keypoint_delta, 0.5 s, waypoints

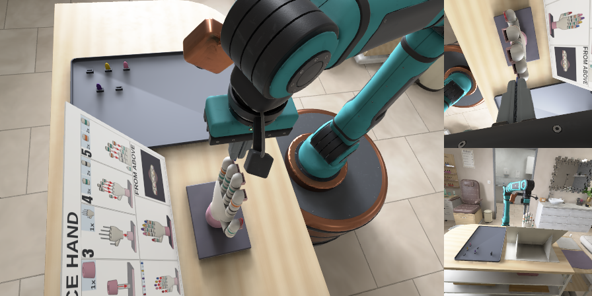R 76 413 217, 0 100 0, -98 0 -21, 1. Camera 692, 11 88 47, 99 -12 0

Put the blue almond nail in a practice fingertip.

R499513500495500498504500500
